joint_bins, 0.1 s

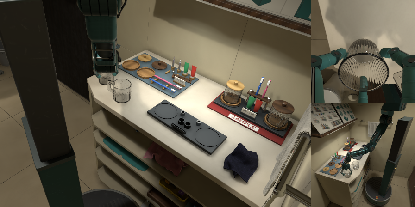R joints -67 25 65 11 -52 163, 266 474 60, 0 0 -100, -18 -98 0, 79, tips 0 -46 152, 41 24 152, -42 24 152. Torso joints 833. Base. Camera -155 -635 821, 44 64 -63, 86 -51 8

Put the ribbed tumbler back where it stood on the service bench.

128 128 130 128 126 129 140 128 127 128 129 129 128 127 129 128 128 128 128 128
